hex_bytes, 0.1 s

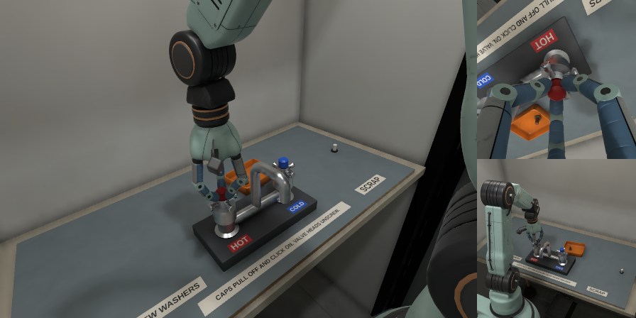R -57 306 392, 0 100 0, -91 0 42, 16, tips 0 -15 146, 14 7 146, -15 8 146. Base. Camera 456, -4 51 86, 100 8 0

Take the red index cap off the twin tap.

7FF80D7E3800800800E54800800800800800800800800800800800800
